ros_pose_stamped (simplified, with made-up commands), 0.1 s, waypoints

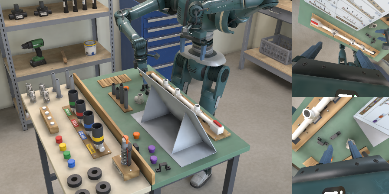R 437 -20 123, -13 9 -99, 65 76 -1, 50. L 383 242 344, 0 0 -100, 0 -100 0, 110. Base. Camera 1554 1145 997, -59 -61 -52, -72 69 1
right_pose: {position: {x: 0.4366, y: -0.0196, z: 0.1234}, orientation: {x: -0.345, y: -0.935, z: -0.021, w: 0.075}}
right_gripper: {position: 0.0497}
left_pose: {position: {x: 0.3831, y: 0.2418, z: 0.3439}, orientation: {x: -1.000, y: 0.000, z: 0.000, w: 0.000}}
left_gripper: {position: 0.1100}
base: {forward: 0.0000, left: 0.0000, turn_left: 0.000}

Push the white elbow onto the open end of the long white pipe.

right_pose: {position: {x: 0.4685, y: -0.0098, z: 0.1073}, orientation: {x: -0.509, y: -0.856, z: -0.044, w: 0.080}}
left_pose: {position: {x: 0.3830, y: 0.2418, z: 0.3432}, orientation: {x: -1.000, y: 0.000, z: 0.000, w: 0.000}}
base: {forward: 0.0000, left: 0.0004, turn_left: 0.000}
